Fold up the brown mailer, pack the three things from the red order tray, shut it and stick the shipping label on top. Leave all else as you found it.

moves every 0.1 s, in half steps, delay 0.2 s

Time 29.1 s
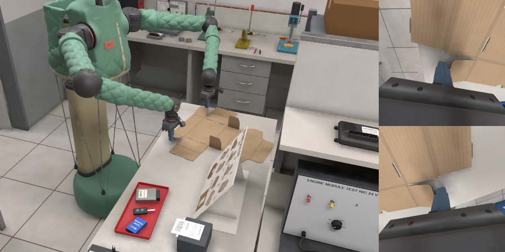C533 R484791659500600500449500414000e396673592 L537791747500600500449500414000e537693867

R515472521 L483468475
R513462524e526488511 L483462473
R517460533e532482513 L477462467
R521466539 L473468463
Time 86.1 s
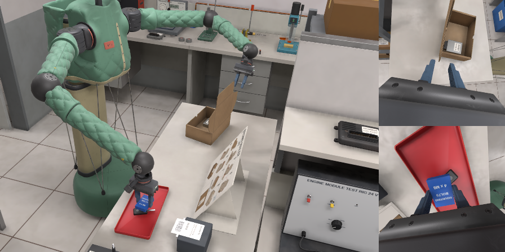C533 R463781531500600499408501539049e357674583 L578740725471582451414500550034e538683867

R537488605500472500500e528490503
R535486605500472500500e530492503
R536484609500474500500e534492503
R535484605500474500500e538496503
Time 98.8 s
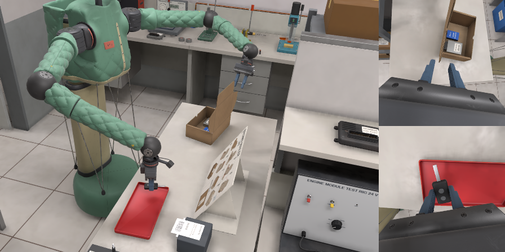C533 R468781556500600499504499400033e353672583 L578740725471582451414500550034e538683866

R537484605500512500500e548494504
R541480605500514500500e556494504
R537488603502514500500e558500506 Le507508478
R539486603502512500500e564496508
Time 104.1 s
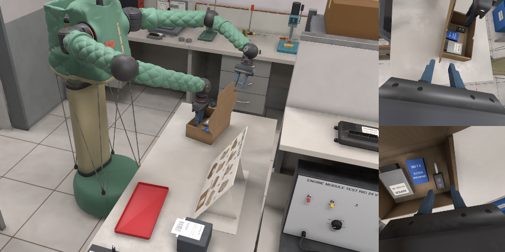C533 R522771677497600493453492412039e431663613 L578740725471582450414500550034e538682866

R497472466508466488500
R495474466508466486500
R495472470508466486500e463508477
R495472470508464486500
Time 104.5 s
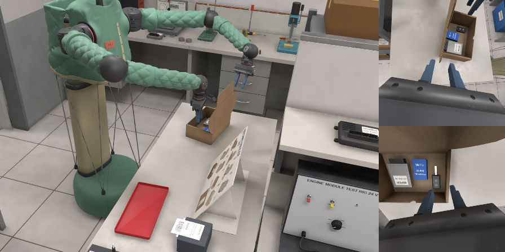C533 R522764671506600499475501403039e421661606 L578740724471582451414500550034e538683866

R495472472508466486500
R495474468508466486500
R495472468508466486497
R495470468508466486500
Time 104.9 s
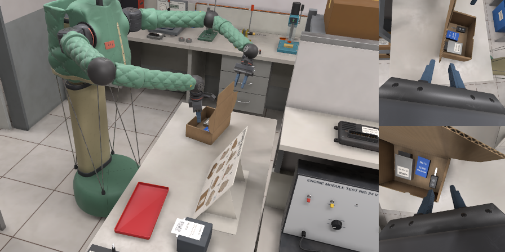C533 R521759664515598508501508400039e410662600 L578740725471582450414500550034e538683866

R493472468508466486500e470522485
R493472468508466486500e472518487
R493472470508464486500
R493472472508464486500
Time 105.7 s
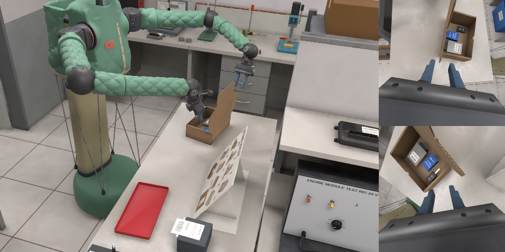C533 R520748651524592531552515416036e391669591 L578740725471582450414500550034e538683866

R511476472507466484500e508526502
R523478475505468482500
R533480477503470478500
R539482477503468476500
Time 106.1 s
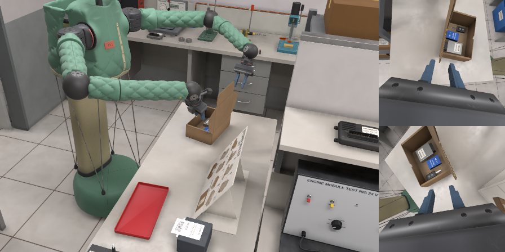C533 R522743645524587542573512432036e386674589 L578740725471582451414500550034e538683866

R539482477503470476500
R525490485500482486500
R508494494500494494500
R498496502
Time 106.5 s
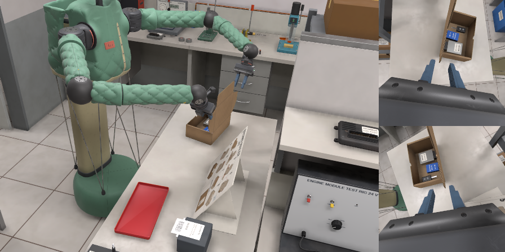C533 R530740640528582550587501450036e389680590 L578740725471582451414500550034e538683866

hold
hold
hold
R504518512500500500492 L490518486500500500495
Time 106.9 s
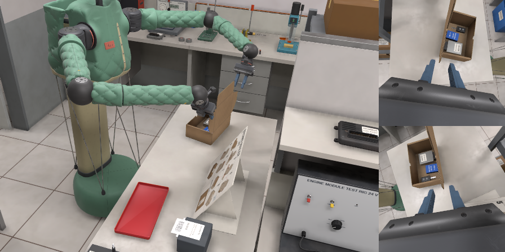C533 R531739640528582550587500451036e390681590 L578740725471582450414500550034e538683866

R509538524500500500486e536520513 L483538475500500500488
R511546530e540524515 L481548469
R511540526500502500500e532522513 L483542471500498500500
R503526518 L487524482
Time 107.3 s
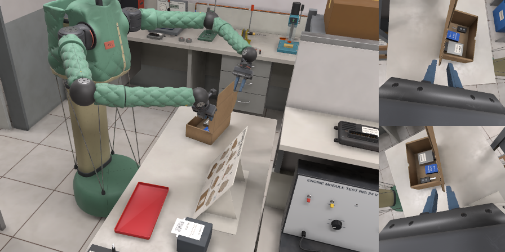C533 R532745643528582550587500451022e392682591 L576745721471582451414500550022e538685864

R498506506 L492504496
hold
R496496500500500500478 L494496502500500500478
hold
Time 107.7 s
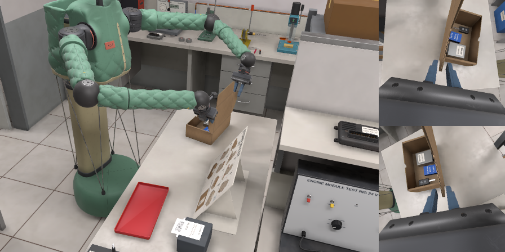C533 R534750646528582550587500450022e394684592 L575750718471582450413500550022e539687861

hold
hold
hold
hold
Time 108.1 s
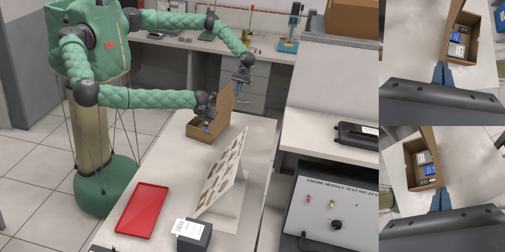C533 R534750646528582550587500450002e395684592 L575750718471582450413500550002e539687861

R494498500500502498500 L496496500500498500500
R490498506500516500500 L490496502500484500500
R486498510500530500500 L484496505500470500500
R484500513500538500500 L478496507500462500500e495488518
R484500513500540500500 L478496505500462500500
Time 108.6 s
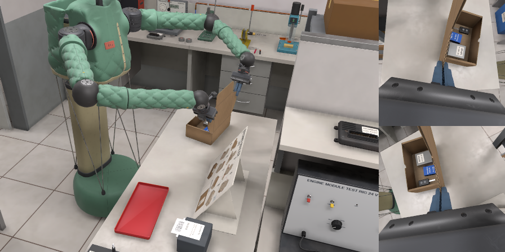C533 R533750647531582548584500446002e393684591 L574750718474582449411500546002e539687863

R486500514500540500500 L480496503502462500500
R488500514500538500500e502474500 L480498501502462500500
R487500516500538500500 L480498499500460500500
R487500518500538500500 L478498499500462500500
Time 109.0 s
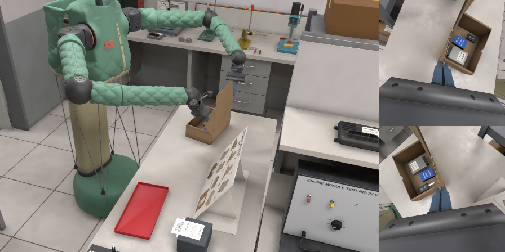C533 R530750649544582538566500425002e387679589 L571750720489582443402501519002e536683870

R487500518500538500500 L478498497500462500500
R489500518500538500500 L478498497500462500500
R491500520500538500500 L476498497500462498500
R489502520500538498500 L476498495498462498500
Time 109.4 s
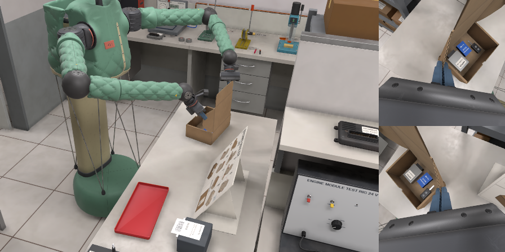C533 R528750652553581524542499409002e386673589 L567750720507581442400501490002e535681873

R491502520498536496500 L476500495498464498500
R491502522498538496500e530520509 L476500493496464498500e509514476
R493504522500538496500e536524511 L474502493496462496500e511514470
R493504522500538494500 L474502493494462496500
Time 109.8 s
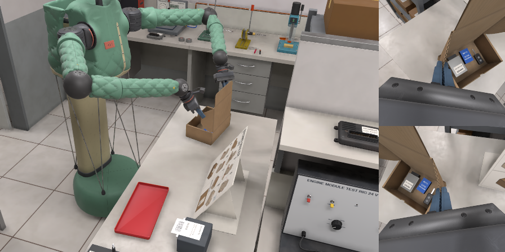C533 R526750656560580507515498401002e388674589 L563750719524580445407502463002e535682873

R493506522498536492500 L476504491492464494500
R493508522498536490500 L476504491492466494500
R493508522498536488500e540538515 L476506491490466492500
R493510522498534488500e545534520 L476508491490466492500
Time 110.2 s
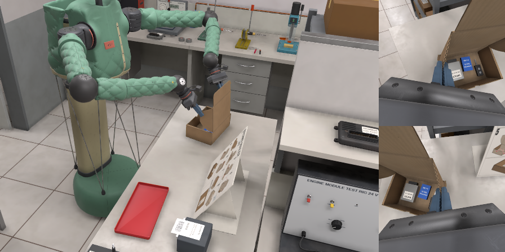C533 R525751661564576489486497401002e393679591 L558751718542577451422503438002e536685870

R493512522498532486500 L474510493488468490500
R491514522497530482500 L474512495486470488500
R489518520493526478500 L474516497483474483500e503546466
R485522520491520474500 L474520501481480479500e499548474
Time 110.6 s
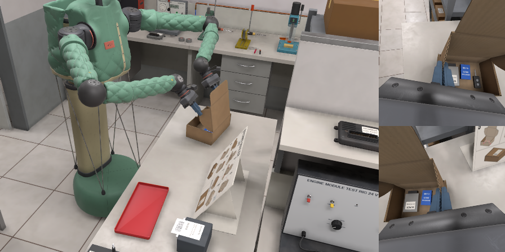C533 R524752665566569470461498408002e400686595 L553753717559569458440503420002e538693863

R481528515487512470500 L476524505481490473500e494550488
R480530513483504469500 L478528507481496469500
R480532511481500469500 L480530509481500469500
R482534507479498469500e502550512 L480532509481502467500
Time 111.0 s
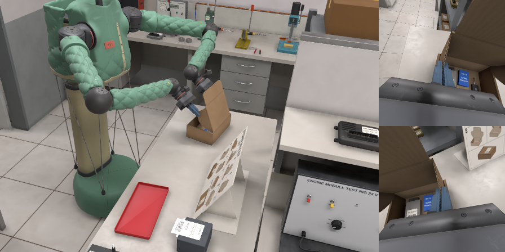C533 R521757669573552456447502415002e405698598 L549757717575553460453499412002e538703859

R482534505479498469500e504548514 L482532509483502467500
R484534505479498471516e505548516 L484532509483502467500
R488520504487500482500e506532512 L490520506491502480500
R494506502 L494506502
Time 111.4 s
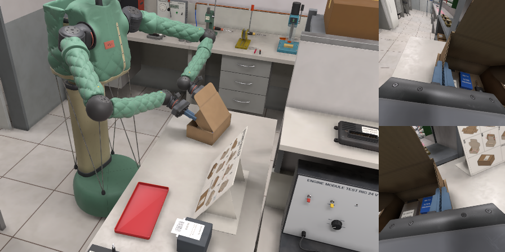C533 R518764671583527451449502414002e404708600 L545764719584527454452499412002e534714860

hold
hold
hold
R474486509498496506509
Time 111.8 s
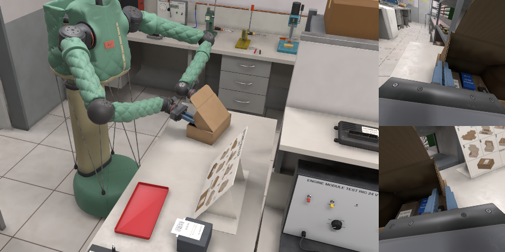C533 R516767672585517450449501414018e405712602 L544767720586517452451499413002e533718860

R453476518496492512512e484476485
R460468509489490520500e487456482
R480464491485490526512e493436480
R493462482485488530500
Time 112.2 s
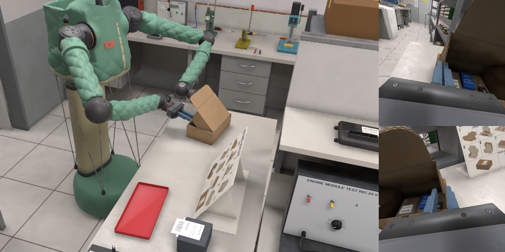C533 R510764674586521453453496412030e403710600 L544767720586517452452500413002e533718860

R495462480485488532503
R493462480485488532500
R493462482485488532503e492424488
R493462482485488532500e496420492
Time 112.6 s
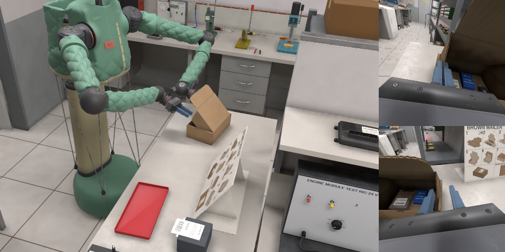C533 R509756671584534457463476410036e400695595 L544767720586517452452500413002e533718860

R493460480485486532503e492420494
R493462480485486532500e492424496 Le502502496
R493464482485488530500e496430500
R498464488483486529500e504430504
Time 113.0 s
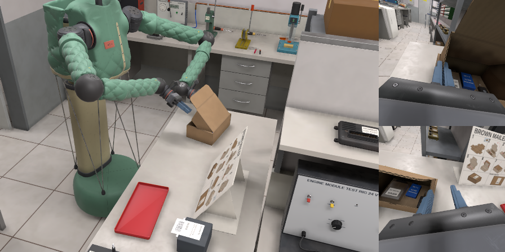C533 R508749666578548460480459411042e398679593 L544767720586517452452500413002e533718860

R504468494483484527504e508434506
R510472502485480528500e516438513
R516476509485478526500e523442517
R520474511485476524500
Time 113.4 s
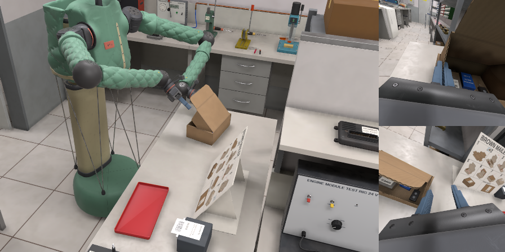C533 R509742664572558462500445416046e397663593 L544767720586517452452500412002e533718860

R520478515485476524500
R522480515485476524500
R522478515485476524503
R522478515487476524500
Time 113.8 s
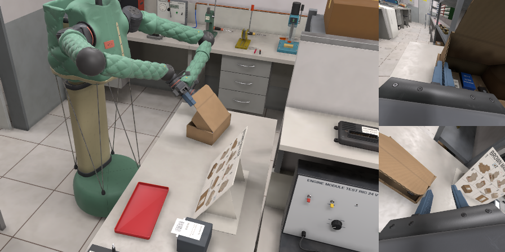C533 R513738667567566467524438425046e401650597 L544767720586517452452500413002e533718860

R522476515487476524504e533446533 L496498498
R522478515485476524500e537446537
R522478515485476524500e537448537
R520478515485476524500
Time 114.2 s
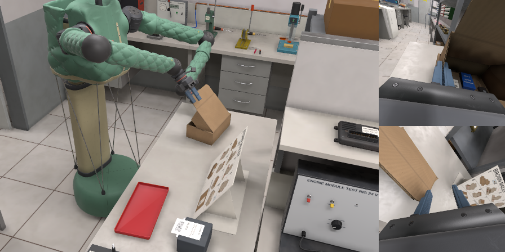C533 R518734670560574471548437439050e406639603 L544767720586517452452500412002e533718860

R519480517487476524500
R521486533491480522500
R524494553497488520500
R530504575503494518500e576498555
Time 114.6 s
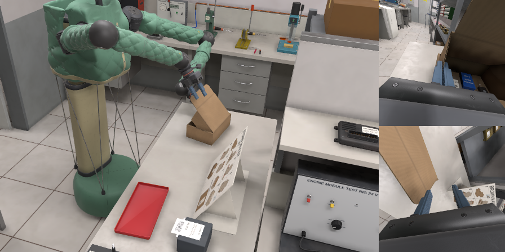C533 R523730674552581473568442456050e413627611 L544767720586517452452500413002e533718860

R525512589507498518500e580508557
R500528570508500510500e557522534
R473542541
R465556517
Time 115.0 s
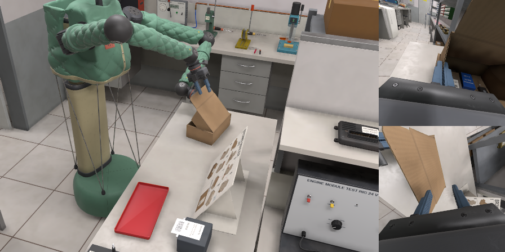C533 R529732690541588476577452457050e426624622 L544767720586517452451500413002e533718860

R476562505500500500503
R494570496e532554503
R508568490e532550505
R510544492
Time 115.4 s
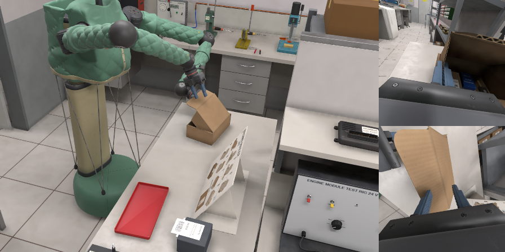C533 R524744694541588477577453457052e430630623 L544767720586517452452500413002e533718860

L498496502498500500500
hold
hold
hold
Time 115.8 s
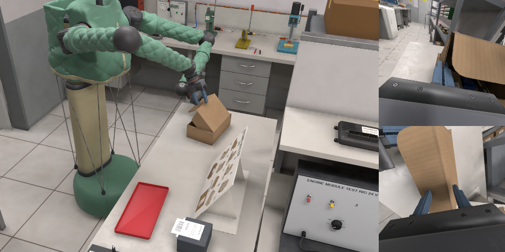C533 R526751693540589477577454457052e434635623 L544767720586517452451500413002e533718860

hold
L496494498500498500512
L492494498500496500500
L474492509498496500500
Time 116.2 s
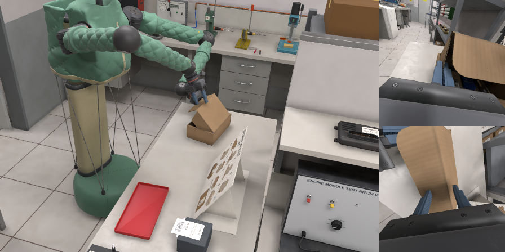C533 R526751693541588477577453457052e434635623 L544767720586517452452500412002e533718860

L453490522e498506504
L443488530e498502508
L451486532502500502500
L495492538510500512500
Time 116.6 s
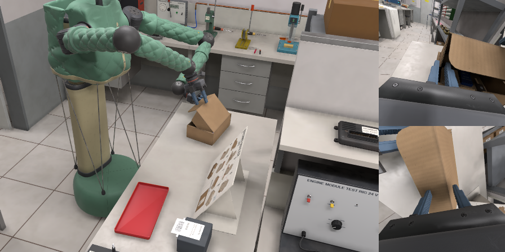C533 R525751693540589477577454457052e434636623 L538766723587517454453499412014e533719860

L545496545515500525505e496446562
L568498550519502531500e496426570
L571496544519502533509
L569500522519500533500
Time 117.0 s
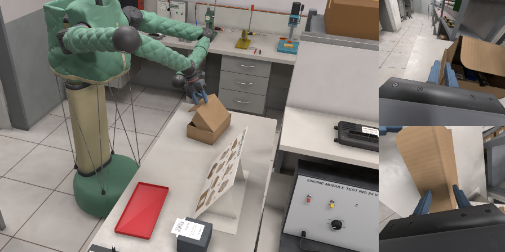C533 R525751693540589477577454457053e434636623 L540765732584531456453500412019e531714869

L564504498519500533503
L561510478519500533500e519464473
L559510468519500533504e525462457
L557510464519500533500
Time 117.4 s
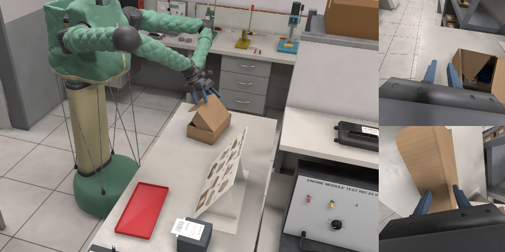C533 R525751693540589477577454457053e434636623 L555766736573556461453500412026e531702877

L559510464519500533504
L557510466519500533500
L557510468519500535504
L557508466519500535500e525480423
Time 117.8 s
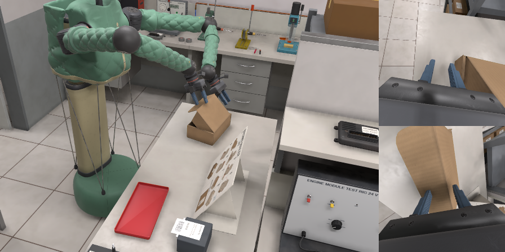C533 R526751693540589477577454457053e434636623 L569769729557576470453500412034e536695869

L551508464519500533503e523484417
L532508453519500531500e521496407
L510512440519500531503e520506391
L481516423517500531500e516514378
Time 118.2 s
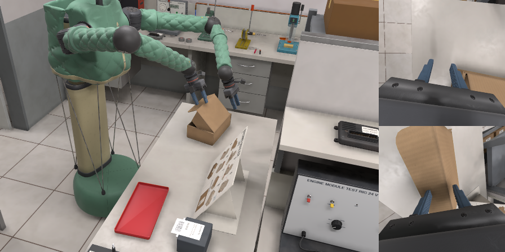C533 R526751693540589477577454457053e434635623 L581772721536592481453500412041e541690855

L461516413517500529503e510518370
L449520404517500529500e503526362
L451518406515500529503e497528360
L449518406515500527500
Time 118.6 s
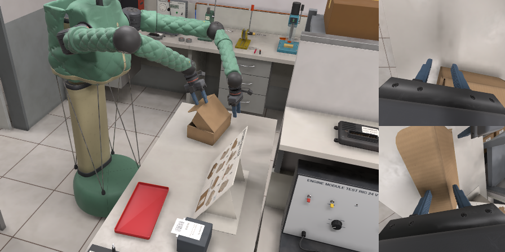C533 R525752693540589477577454457053e434636623 L577776704514599493452500412047e544691832

R498500498 L447516412515500523500
L441508418509500516500
L434504430504500508500e481520409
L445498468
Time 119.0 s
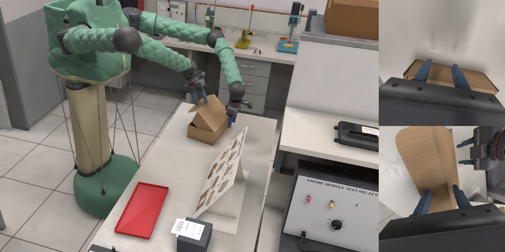C533 R526752693540589478577454457053e434635623 L567780684494600504452500412050e544696807

L460494499
L480496511
hold
hold
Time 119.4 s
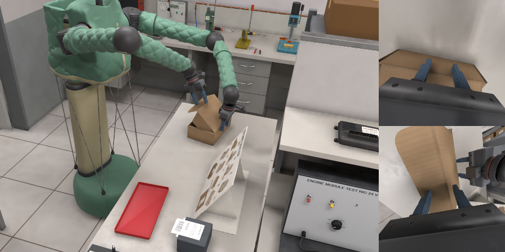C533 R525751693541589478577454457053e434635623 L557781678493600504452500412050e542697799

hold
hold
R506518490504498506500
R511536484508496512495
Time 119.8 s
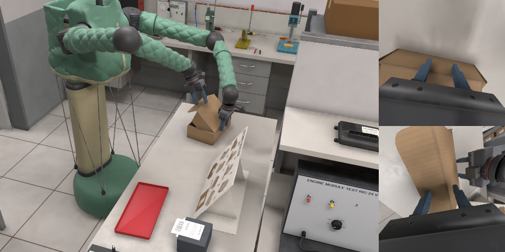C533 R525752693540589478577454457053e434635623 L557781678493600504453500412050e542697799

R509536484500498500500
R504522490487498480493e516522507
R496520498481500469500e520526509
R492522500481500465500e522540507
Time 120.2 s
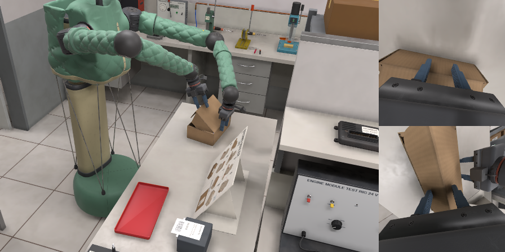C533 R527757691539590479579456458046e435639622 L557781678493600504453500412050e542697799

R488530504481500465500
R486534506483500469503
R486532506e510574490
R486528506498500496509e495576476
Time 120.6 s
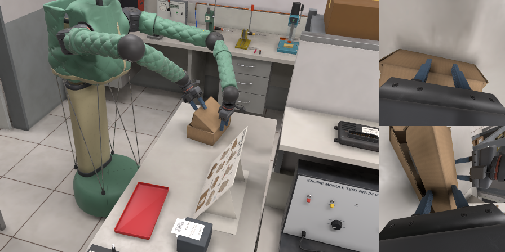C533 R526763692559575469566433465047e438644624 L557781678493600504453500412050e542697799

R486520506508500512500e491546482
R484514505515500525503
R484518507517500531500
R484526509515500529500
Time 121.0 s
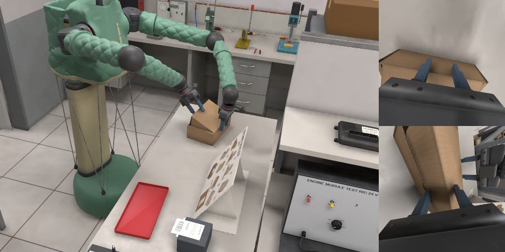C533 R523768693557576470567435464060e438655621 L557781678493600504453500412050e542697799

R486540508511500520500
R488548506508500512500e512534504
R492540502504500506500
R496524500
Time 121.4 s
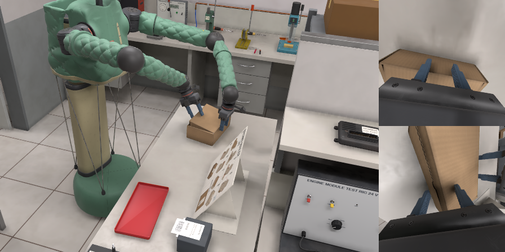C533 R520775695543587477577451459060e437656620 L557781678493600504452500412050e542697799

R496508500
hold
hold
hold
